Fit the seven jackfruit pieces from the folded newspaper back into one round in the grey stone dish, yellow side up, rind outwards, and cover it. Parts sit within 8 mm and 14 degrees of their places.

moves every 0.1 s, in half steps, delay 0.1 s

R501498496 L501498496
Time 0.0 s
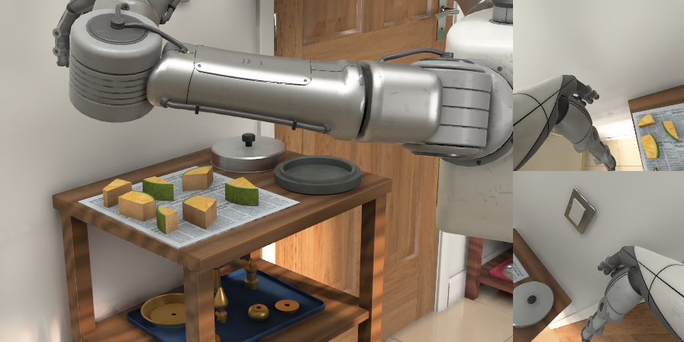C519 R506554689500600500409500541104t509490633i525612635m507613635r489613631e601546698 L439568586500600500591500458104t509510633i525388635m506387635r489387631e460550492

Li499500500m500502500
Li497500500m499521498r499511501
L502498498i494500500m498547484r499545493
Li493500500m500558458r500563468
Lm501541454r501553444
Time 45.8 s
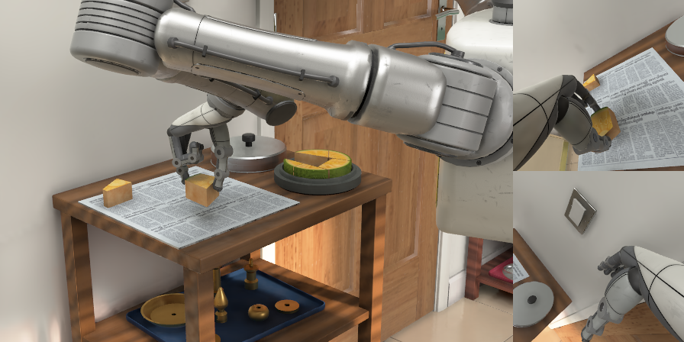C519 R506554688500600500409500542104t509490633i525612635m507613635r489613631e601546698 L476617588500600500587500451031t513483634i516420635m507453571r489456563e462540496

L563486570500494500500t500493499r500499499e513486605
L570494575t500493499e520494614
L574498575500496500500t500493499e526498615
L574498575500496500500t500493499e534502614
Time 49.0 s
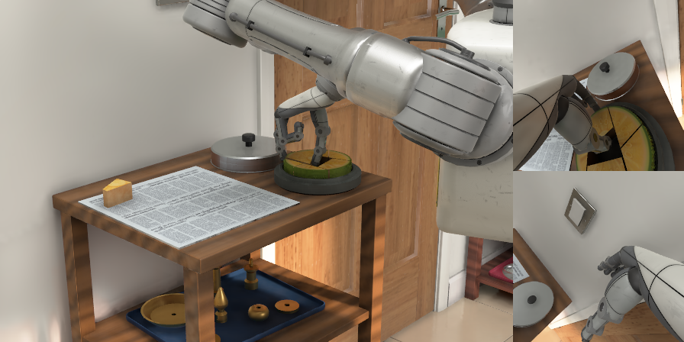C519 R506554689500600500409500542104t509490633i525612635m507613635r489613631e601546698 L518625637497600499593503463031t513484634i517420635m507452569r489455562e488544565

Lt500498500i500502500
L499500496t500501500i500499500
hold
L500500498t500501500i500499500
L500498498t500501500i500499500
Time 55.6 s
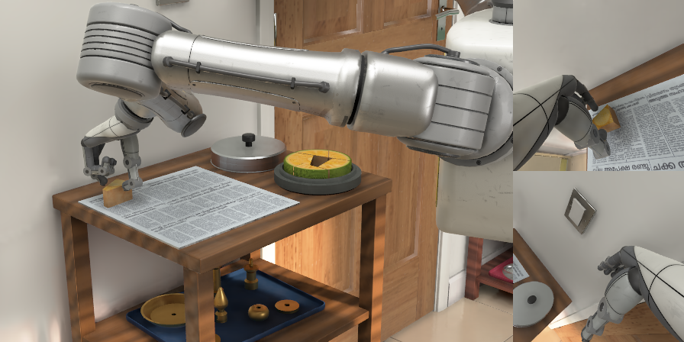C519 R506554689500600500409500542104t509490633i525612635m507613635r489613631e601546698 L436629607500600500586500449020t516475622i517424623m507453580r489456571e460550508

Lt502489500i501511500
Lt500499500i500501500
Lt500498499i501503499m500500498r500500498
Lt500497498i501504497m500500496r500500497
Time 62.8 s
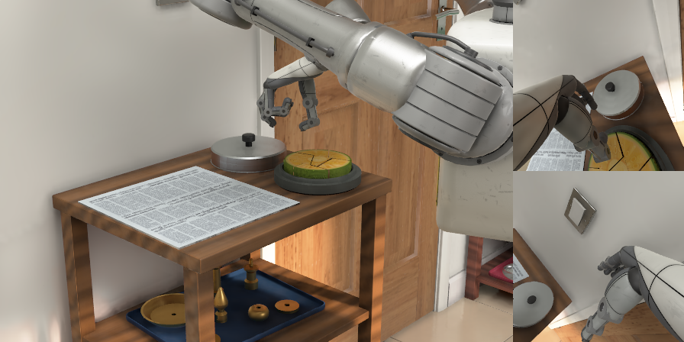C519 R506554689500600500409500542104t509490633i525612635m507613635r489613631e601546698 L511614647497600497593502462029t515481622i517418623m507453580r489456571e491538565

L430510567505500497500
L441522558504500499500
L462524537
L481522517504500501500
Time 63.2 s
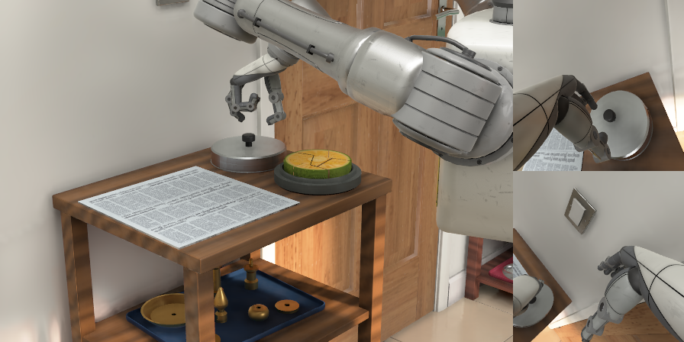C519 R506554689500600500409500542104t509490633i525612635m507613635r489613631e601546698 L495617663500600498592499462029t515481622i517418623m507453580r489456571e493546569

L495512503
hold
hold
hold
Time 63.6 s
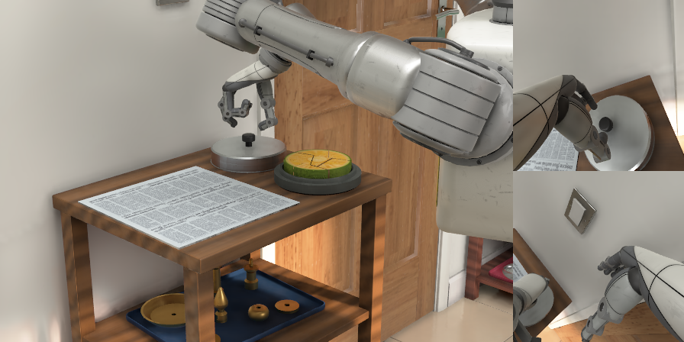C519 R506554688500600500409500542104t509490633i525612635m507613635r489613631e601546698 L494619664500600499592500462029t515481622i517418623m507453580r489456571e493548570

L500504498t500499500i500501500
L500510498t501495500i500505500
L500522498t501492500i500508500e505512507
L500532498t502490500i501510501
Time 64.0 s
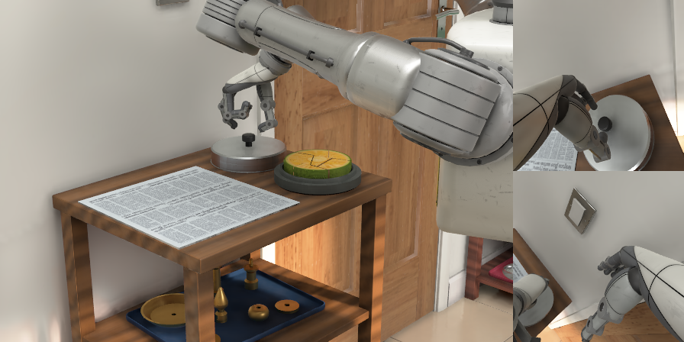C519 R506554689500600500409500542104t509490633i525612635m507613635r489613631e601546698 L494621664500600500592500462025t515478622i517421623m507453580r489456571e493549570

L501528496t502489500i501511501
L501516496t502489500i502511500
L501506496t500500499i500501499
Lt500497498i501505497m500500498r500500498
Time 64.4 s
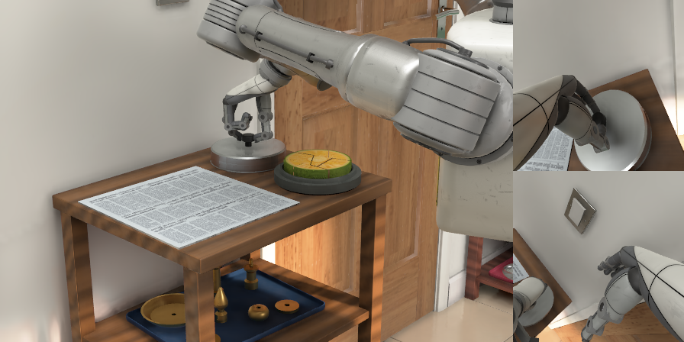C519 R506554689500600500409500542104t509490633i525612635m507613635r489613631e601546698 L494626664500600500592500462010t517468622i518431625m507453580r489456571e493551570

Lt501491496i502511494m500500496r500500497
Lt501486496i502514494r500500497
Lt501487497m500500497r500500497
Lt501486497i502513495m500500497r500500497
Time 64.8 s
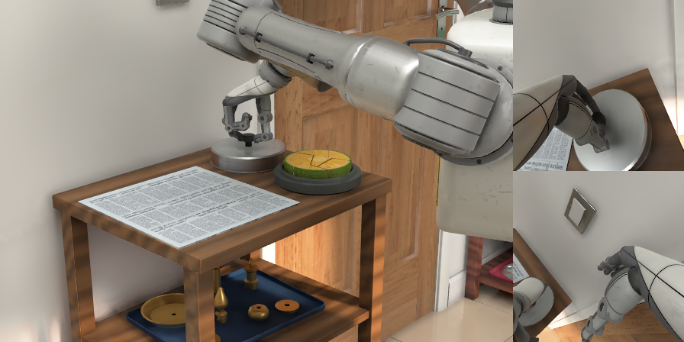C519 R506554689500600500409500542104t509490633i525612635m507613635r489613631e601546698 L494626664500600500592500462009t517468621i518432622m507453577r489456569e493551570

Lt501486497m500500497r500500497
Lt501486496m500500497r500500497
Lt501486496m500500497r500499497
Lt501486496m500500497r500499497
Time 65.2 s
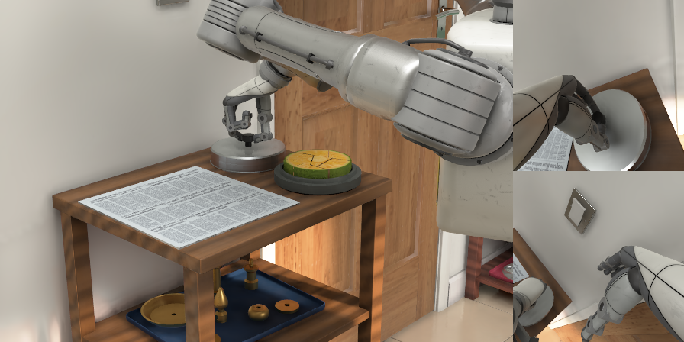C519 R506554689500600500409500542104t509490633i525612635m507613635r489613631e601546698 L494626664500600500592500462009t517467621i518432623m507453573r489456564e493551570

Lt501487496m500500497r500499497
L500496498t501487496m500499497r500499498
L500486498t501487496
L501470496t501486496m500499498r500498499
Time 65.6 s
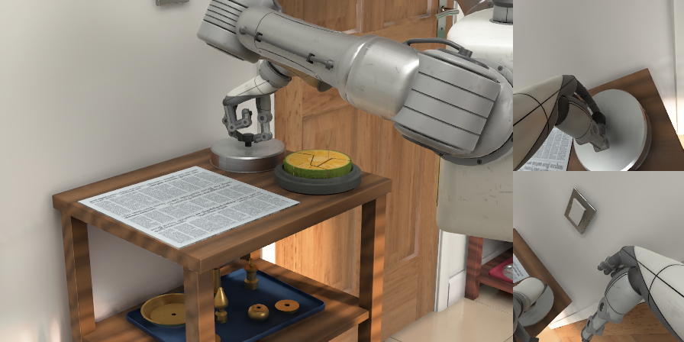C519 R506554689500600500409500542104t509490633i525612635m507613635r489613631e601546698 L494626664500600500592500462009t517467621i518432623m507452569r489455561e493551570

L505442495t501486496
L512424488t501486496
L531438470t501487496e496458485
L550464451t501487496e493460481
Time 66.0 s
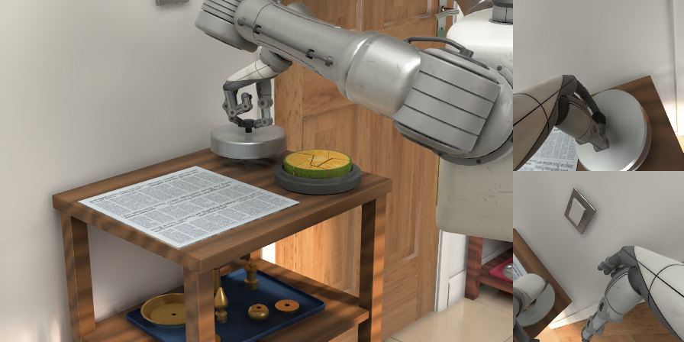C519 R506554689500600500409500541104t509490633i525612635m507613635r489613631e601546698 L494616663500600500592500462009t517467622i518431623m507452567r489453560e492546569

L566484435t501487496e491468480
L575494426t501487496e490478482
L580498423t501487496e494482487
L580498423t501487496e499482492
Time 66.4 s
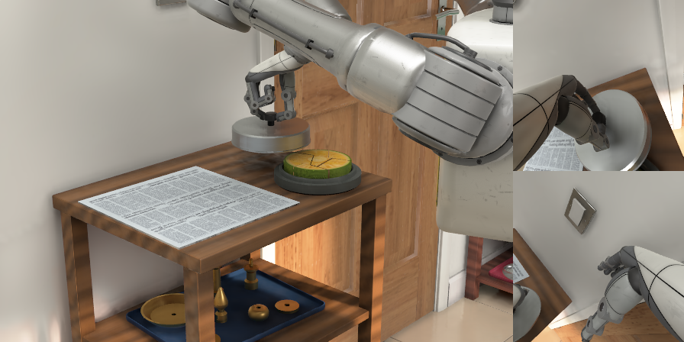C519 R506554689500600500409500541104t509490633i525612635m507613635r489613631e601546698 L509612649499600501592501462009t517467622i518432623m507452567r489453560e490537563

L575498426t501487496e503486496
L568500433498500498500t501487496e506490501
L549502453t501487496
L528502472t501487496
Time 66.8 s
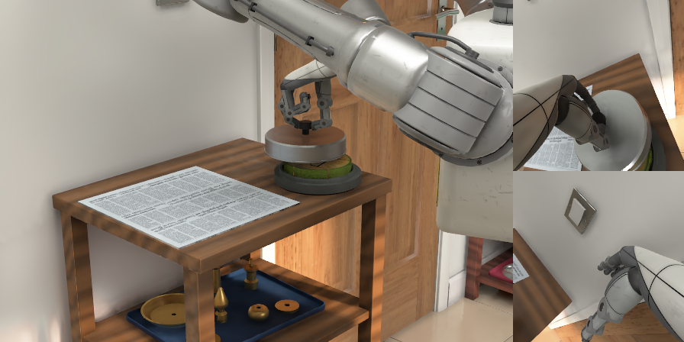C519 R506554689500600500409500541104t509490633i525612635m507613635r489613631e601546698 L522612637499600501592501462009t517467622i518432623m507452567r489453560e490534562

L514500488t501487496
Lt501487496
Lt501487496
Lt501487496
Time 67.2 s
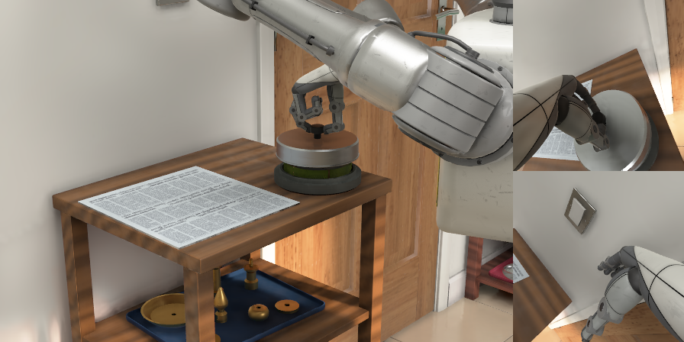C519 R506554689500600500409500542104t509490633i525612635m507613635r489613631e601546698 L526613633500600500592500462009t517467622i518432623m507452567r489453560e490534563

L501498496t501487496
L503508496t501487496
L503518496t501486496
L502522498t501486496
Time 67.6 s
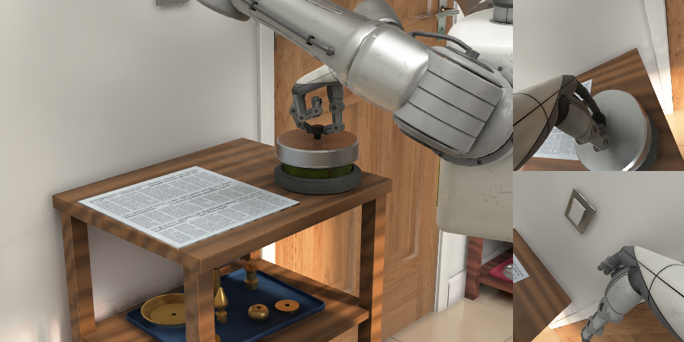C519 R506554689500600500409500542104t509490633i525612635m507613635r489613631e601546698 L526613633500600500592500462009t517467622i518432623m507452567r489453560e490534563

L502522498t501486496
L502520498t501487495
L501516496t501487495
L500512498t501487495
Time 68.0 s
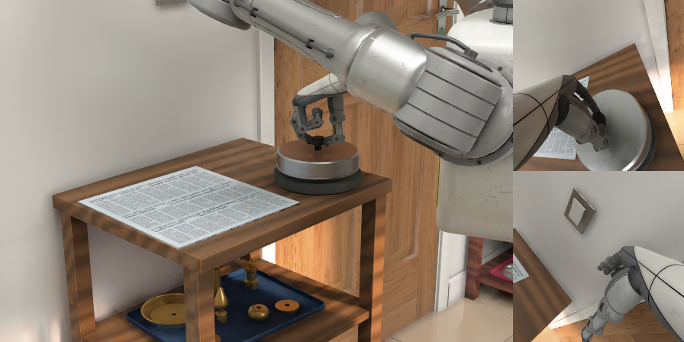C519 R506554689500600500409500542104t509490633i525612635m507613635r489613631e601546698 L526619633500600500592500462009t517467622i518431623m507452567r489453560e490538564

L500508498t501487496
Lt501487496
L503500496t501487496
Lt501487496
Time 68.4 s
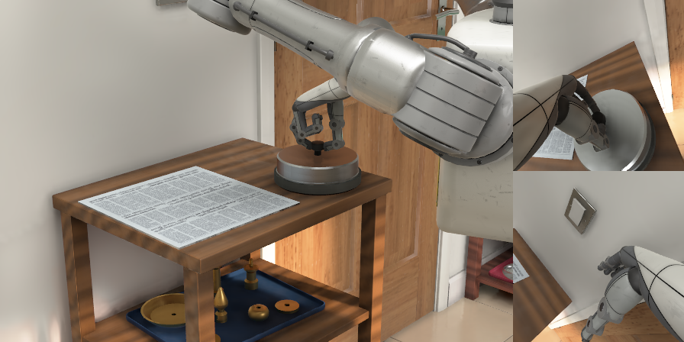C519 R506554689500600500409500542104t509490633i525612635m507613635r489613631e601546698 L526621633500600500592500462009t517467622i518431623m507452567r489453560e490539565

Lt501487496
L500502498t501490497i502511496
Lt500497499i501504499
Lt500501500i500499500
hold
L501500496
Lt500501500i500499500
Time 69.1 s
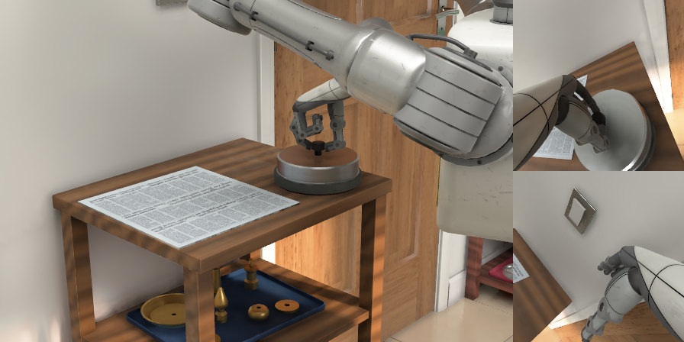C519 R506554689500600500409500542104t509490633i525612635m507613635r489613631e601546698 L526621633500600500592500462012t516469622i518430623m507452567r489453560e490540565

L500496498t499503500i499497500
L500494498t499507500i499492500m500501504r500502503
L500490498t498510500i498490500m500501506r500503507
L503484496i499491500m500500508r500503507
L501474496m500500507r500501506
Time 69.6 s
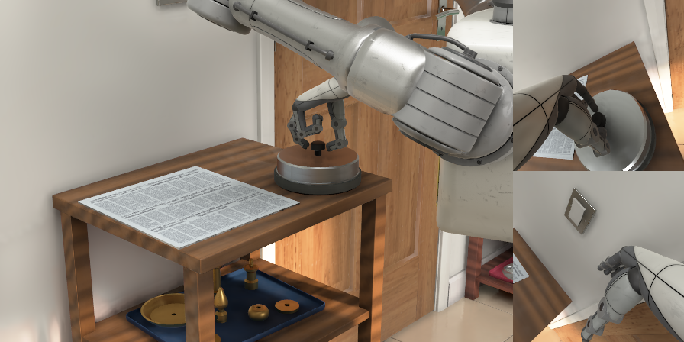C519 R506554689500600500409500542104t509490633i525612635m507613635r489613631e601546698 L526620633500600500592500462022t515475622i517422624m507453571r489455563e490539565

L499452494i500499500m500500506r500500504
L496432487r500500503e499456480
L484420469m500500502e488444460
L475418450m500500501
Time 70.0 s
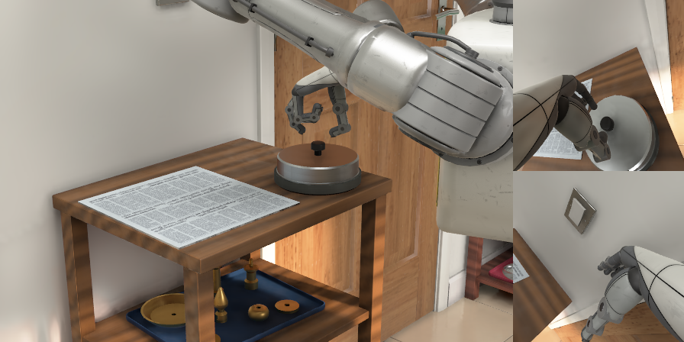C519 R506554689500600500409500542104t509490633i525612635m507613635r489613631e601546698 L526611632500600500592500462028t515480622i516418624m507453579r489456570e490533562

L469424439m500500501r500500501
L469436437
L477460452
L488482472
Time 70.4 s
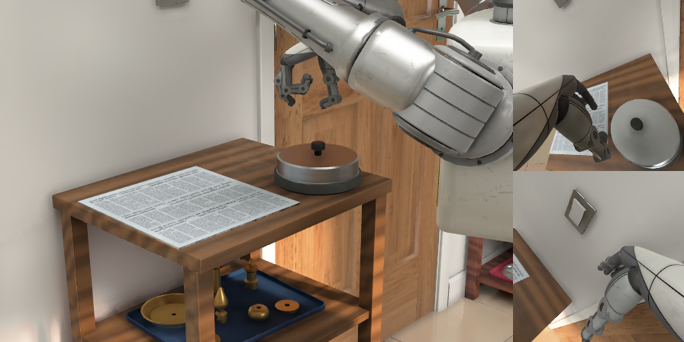C519 R506554688500600500409500541104t509490633i525612635m507613635r489613631e601546698 L519595620500600501592500462028t515480622i516418624m507453580r489456571e483522546

L496494489
hold
hold
hold
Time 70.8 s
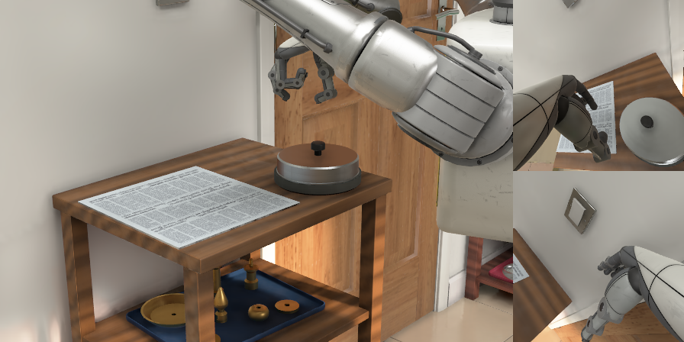C519 R506554689500600500409500542104t509490633i525612635m507613635r489613631e601546698 L518594618500600500592500462028t515480622i516418624m507453580r489456571e482521545

hold
hold
hold
hold
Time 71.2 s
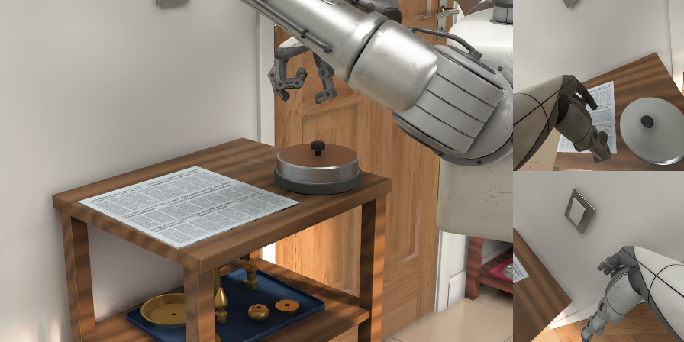C519 R506554689500600500409500542104t509490633i525612635m507613635r489613631e601546698 L518594618500600500592500462028t515480622i516418624m507453580r489456571e482521545

hold
hold
hold
hold
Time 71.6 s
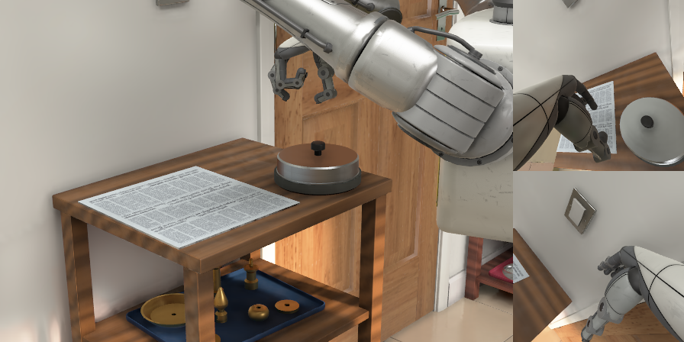C519 R506554689500600500409500542104t509490633i525612635m507613635r489613631e601546698 L518594618500600500592500462028t515480622i516418624m507453580r489456571e482521545

done
